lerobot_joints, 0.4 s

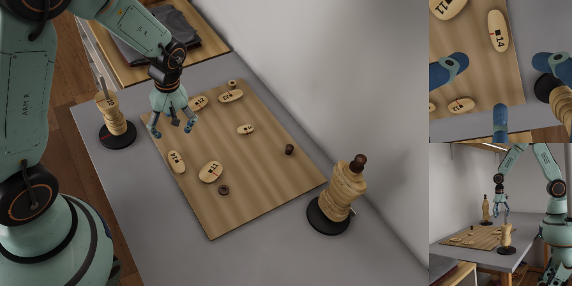R joints -5 15 126 0 34 -117, 374 37 183, 0 1 -100, -52 85 1, 72, tips 0 -44 146, 38 22 147, -38 22 146. Torso joints 311. Base. Camera 3 -503 961, 43 43 -80, 73 -68 2
{"j1.pos": -5.2, "j2.pos": 14.6, "j3.pos": 126.0, "j4.pos": 0.2, "j5.pos": 34.3, "j6.pos": -116.6, "grip.pos": 51, "thumb_x.pos": 0.0, "thumb_y.pos": -44.0, "thumb_z.pos": 146.5, "index_x.pos": 37.8, "index_y.pos": 22.1, "index_z.pos": 146.6, "middle_x.pos": -38.3, "middle_y.pos": 21.8, "middle_z.pos": 146.3, "t1.pos": 310.7, "forward.pos": 0.0, "left.pos": 0.0, "turn_left.pos": 0.0}

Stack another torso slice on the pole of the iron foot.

{"j1.pos": 4.9, "j2.pos": 26.7, "j3.pos": 122.2, "j4.pos": 1.4, "j5.pos": 25.4, "j6.pos": -133.3, "grip.pos": 51, "thumb_x.pos": 0.0, "thumb_y.pos": -43.5, "thumb_z.pos": 146.7, "index_x.pos": 38.4, "index_y.pos": 22.6, "index_z.pos": 146.6, "middle_x.pos": -39.0, "middle_y.pos": 21.9, "middle_z.pos": 146.5, "t1.pos": 310.7, "forward.pos": 0.0, "left.pos": 0.0, "turn_left.pos": 0.0}
